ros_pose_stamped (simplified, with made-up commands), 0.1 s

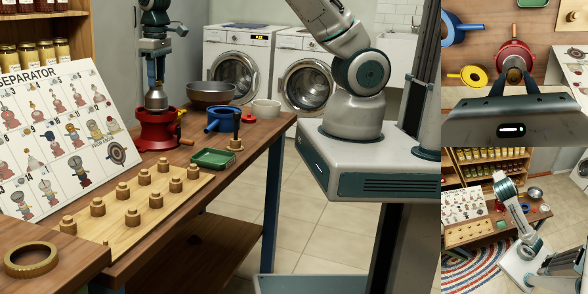R 552 -212 191, -1 -1 -100, 40 92 -1, 40. Base. Camera 452 1053 451, -7 -94 -34, -100 6 3
pose: {position: {x: 0.5522, y: -0.2118, z: 0.1906}, orientation: {x: -0.203, y: -0.979, z: 0.004, w: 0.004}}
gripper: {position: 0.0401}
base: {forward: 0.0000, left: 0.0000, turn_left: 0.000}

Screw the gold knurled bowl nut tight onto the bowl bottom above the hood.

pose: {position: {x: 0.5526, y: -0.2122, z: 0.1918}, orientation: {x: -0.138, y: -0.990, z: 0.004, w: 0.004}}
base: {forward: -0.0001, left: 0.0000, turn_left: 0.000}
